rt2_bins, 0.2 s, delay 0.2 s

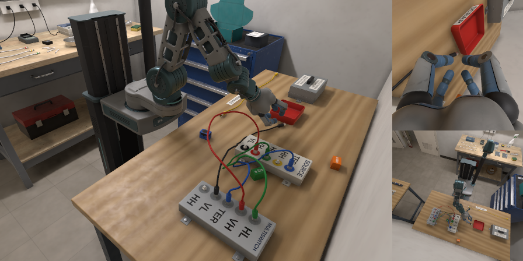R 553 243 76, 33 66 -67, 86 8 50, 32, tips 0 -26 157, 26 0 157, 0 26 157, -26 0 158. Base. Camera 817 -604 583, -49 64 -58, 78 62 2

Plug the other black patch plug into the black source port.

0 128 128 128 128 128 128 203 128 128 128 128 128 128 128 128 128 128 128 128 128 128 128
